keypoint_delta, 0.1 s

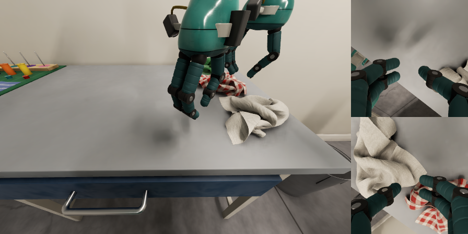R 180 105 319, 0 100 0, -75 0 66, 26, tips 0 -21 145, 12 23 146, -12 22 146. L 43 126 188, 0 100 0, 74 0 67, 27, tips 0 22 145, 12 -22 146, -12 -22 146. Base. Head 0 40. Camera 975, 0 64 76, 100 0 0

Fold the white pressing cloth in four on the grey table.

R496514503498500494500500509t500497501i500500501m500501501 L525509498500499508502500493t500502501i500500501m500498501 B500500500
